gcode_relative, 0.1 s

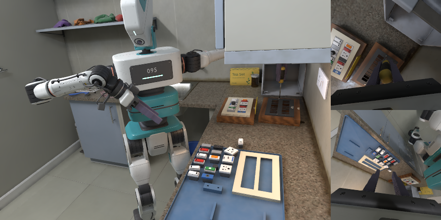R 421 -59 284, 0 67 -75, -100 0 0, 46. L 32 831 181, 0 -1 -100, -4 100 -1, 29. Base. Camera 1238 -209 666, -90 21 -39, 27 96 -11

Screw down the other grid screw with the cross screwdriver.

T2 G91 G1 X0.2 Y-0.5 Z-0.1 A0.0 B0.0 C12.6 S0.1
